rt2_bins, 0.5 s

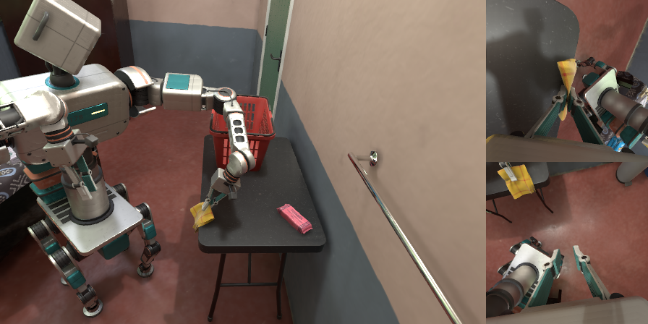R 425 -120 269, 18 10 -98, 69 -72 6, 30. L 556 245 42, -34 -33 -88, -63 -62 47, 4. Camera 1175 -363 896, -49 65 -58, 75 65 9

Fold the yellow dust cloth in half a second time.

0 128 128 128 128 128 128 202 163 162 124 128 128 128 244
